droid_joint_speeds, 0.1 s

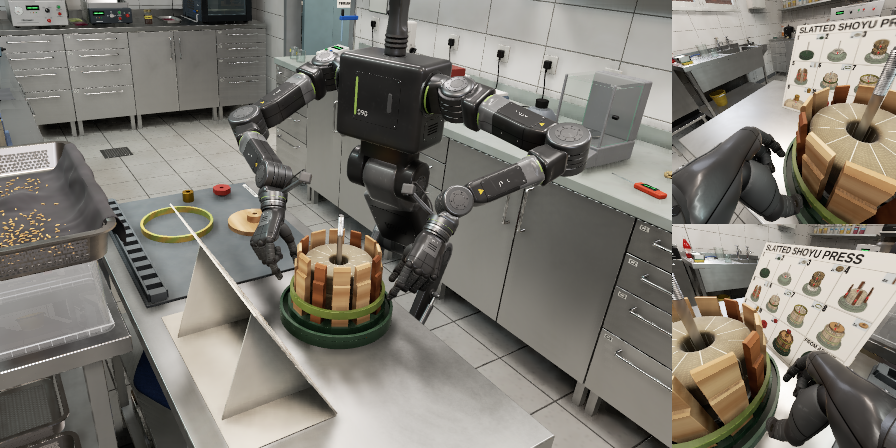R joints 69 9 -84 70 49 -42 71, 565 128 77, -8 49 -87, 99 17 0, 36, tips 15 12 124, 15 82 125, 6 43 73, -10 41 64, -21 39 58. L joints 61 78 -82 109 40 -35 96, 489 363 94, 26 -43 -86, -87 -50 -1, 37, tips 15 -11 124, 15 -83 125, 6 -43 74, -10 -41 66, -21 -39 59. Torso joints 369. Base. Camera 1374 872 741, -71 -54 -45, -62 78 5

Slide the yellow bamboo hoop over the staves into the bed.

[-0.10, 0.74, 0.06, 0.72, -0.20, -0.09, 0.27, 0.56, 0.000, 0.000, 0.000, 0.000, 0.000, 0.000, 0.000, 0.000, 0.000, 0.000, -0.001, 0.015, 0.000, 0.000, 0.000, 0.48, 0.17, 0.25, 0.22, 0.81, -0.53, -0.57, 0.56, 0.000, 0.000, 0.000, 0.000, 0.000, 0.000, 0.000, 0.000, 0.000, 0.000, 0.000, 0.000, 0.000, 0.000, 0.000, 0.008, 0.000, 0.000, 0.00]
